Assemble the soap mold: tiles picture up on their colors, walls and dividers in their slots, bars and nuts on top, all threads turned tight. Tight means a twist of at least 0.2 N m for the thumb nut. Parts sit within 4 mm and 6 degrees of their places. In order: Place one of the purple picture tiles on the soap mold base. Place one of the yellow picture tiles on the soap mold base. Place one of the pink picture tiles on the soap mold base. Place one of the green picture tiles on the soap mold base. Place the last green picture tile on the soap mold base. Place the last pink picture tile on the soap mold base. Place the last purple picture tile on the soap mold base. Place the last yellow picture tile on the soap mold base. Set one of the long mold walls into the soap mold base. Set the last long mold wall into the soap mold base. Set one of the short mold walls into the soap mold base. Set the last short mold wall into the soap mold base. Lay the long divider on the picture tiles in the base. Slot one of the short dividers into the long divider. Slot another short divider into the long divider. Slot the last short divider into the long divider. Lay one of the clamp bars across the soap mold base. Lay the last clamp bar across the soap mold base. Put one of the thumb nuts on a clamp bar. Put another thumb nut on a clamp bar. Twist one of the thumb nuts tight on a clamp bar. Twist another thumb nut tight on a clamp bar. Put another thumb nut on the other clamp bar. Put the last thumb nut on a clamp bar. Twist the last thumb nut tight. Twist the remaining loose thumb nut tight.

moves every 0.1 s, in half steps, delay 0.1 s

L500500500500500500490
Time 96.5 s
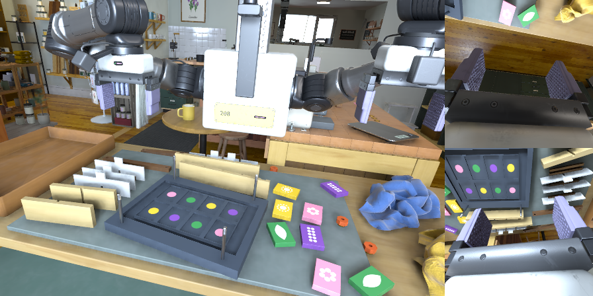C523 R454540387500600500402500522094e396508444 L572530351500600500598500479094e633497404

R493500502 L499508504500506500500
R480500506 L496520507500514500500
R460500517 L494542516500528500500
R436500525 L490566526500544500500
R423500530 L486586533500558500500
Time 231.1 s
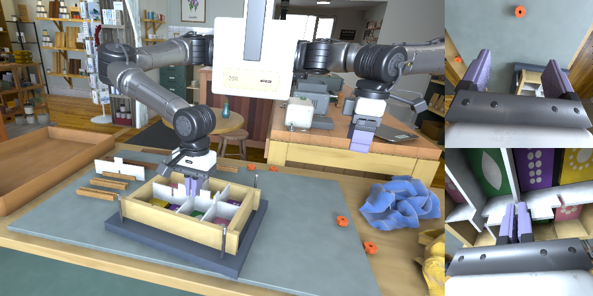C523 R488593391500600500407500538004e428523442 L583555393500600500462500407077e654505432

hold
hold
hold
hold
hold
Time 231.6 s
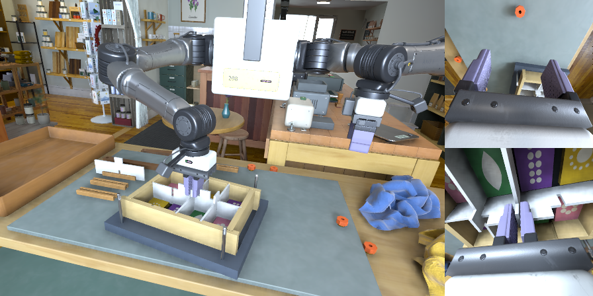C523 R488593391500600500407500538009e428523442 L583555393500600500462500407077e654505432

hold
R500484500
R500464500
R493444505500504500500
R483436512500510500506
R461456527500522500500
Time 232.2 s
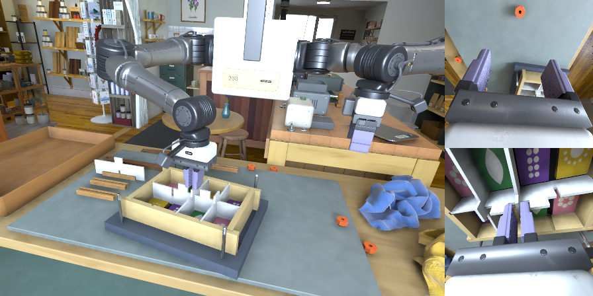C523 R487583392500600500408500540009e425517444 L583555393500600500462500407077e654505432

R441484543501534501500
R423504560501546501500e428490554
R413510567500554500500e418492568
R405512570500558500500
R405512570501558499500
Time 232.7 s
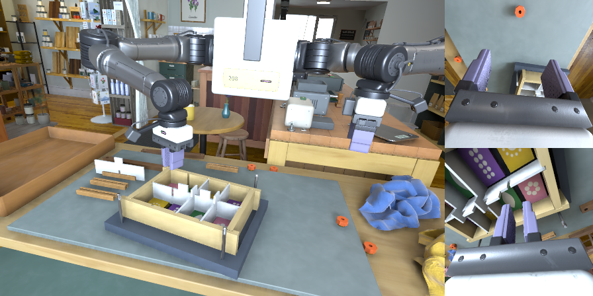C523 R468581406500600499431500573015e405515460 L583556393500600500462500407077e655506432

R407510572501558499500
R407512572501558501500
R407512572501558501500e444498596
R408512570500556500500
R409512569500556500500
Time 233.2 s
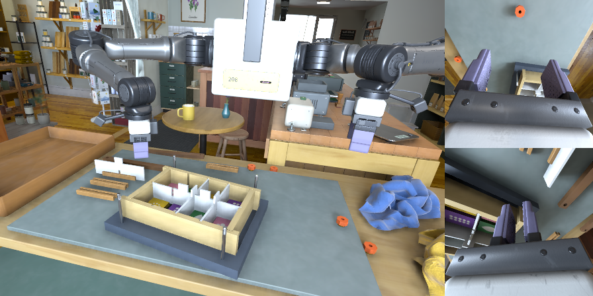C523 R442584426500600500480500598015e388516487 L583555393500600500462500407077e655505432

R415512566500554500500
R430514552500542500500
R449520537501530501500
R473526521501518501500
R490526507
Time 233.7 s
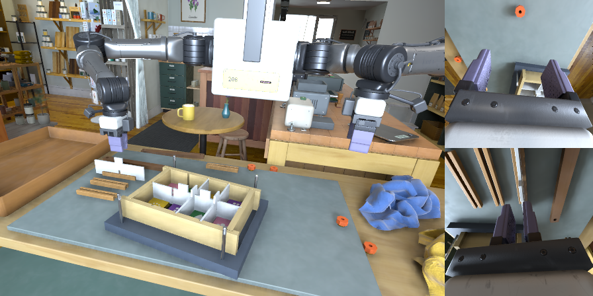C523 R423588440500600500520500598015e382518507 L583556393500600500462500407077e655505432

R497518500
hold
hold
hold
R501514501
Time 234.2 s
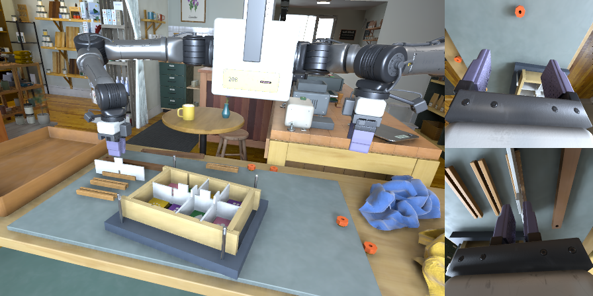C523 R422591440500600500521500598015e382519506 L583555393500600500462500407077e654505432

R503530503e502504491
R501534501e504504487
R501528499501500499485
R500518500
R500508500
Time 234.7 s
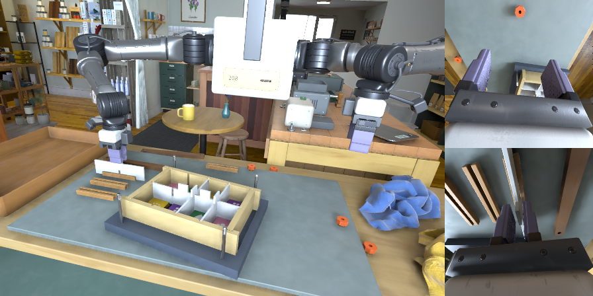C523 R423599440500600501521499598011e383520504 L583556393500600500462500407077e654505432

hold
R500502500
hold
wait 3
R500484500
R500462500
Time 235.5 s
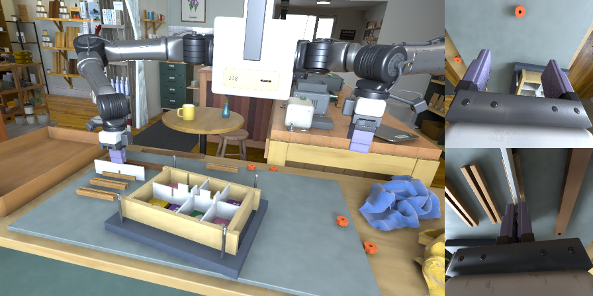C523 R423599440500600501521499598004e383520504 L583556393500600500462500407077e654505432

R507434495500492500500
R515414487500480500500
R531404472500466500500
R548406457500456500500e512466451 Le500498500
R564426445500450500500e521470424
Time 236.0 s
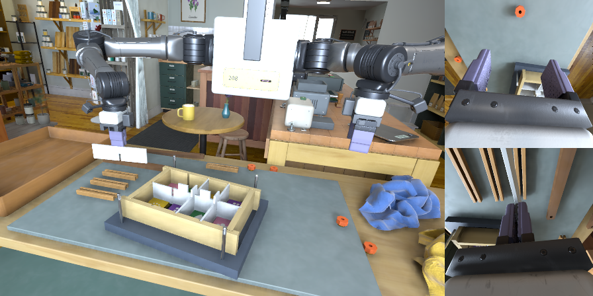C523 R428578436500600500502500600004e383513500 L583556393500600500462500407077e654505432

R573450436500448500500e530474408
R577466435500448500500 Le500504500
R578474433499448499500e543482409
R577476435500448500500
R577474432500448500500
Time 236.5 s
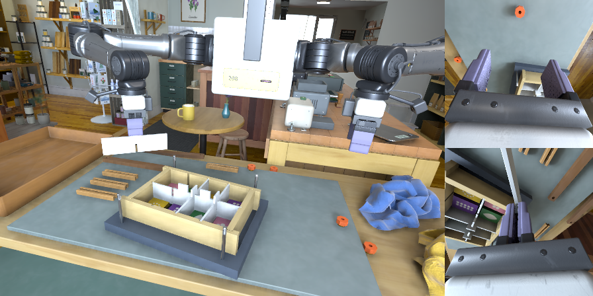C523 R448566419500600500454500589004e394508475 L583556393500600500462500407077e654505432

R577482432499448499500
R575490436499448499500
R568512441500448500500
R560536447500450500500
R544558462499458499500
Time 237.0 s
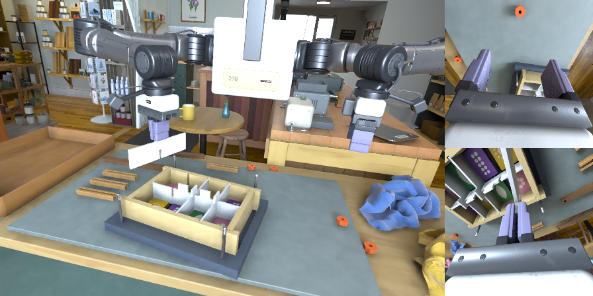C523 R468565401500600501417499556004e411509455 L583555393500600500462500407077e654505432

R527566476497468500500
R512556490499482501500
R503538497500494500500e505510494
R500518500e501500499
Re499502501
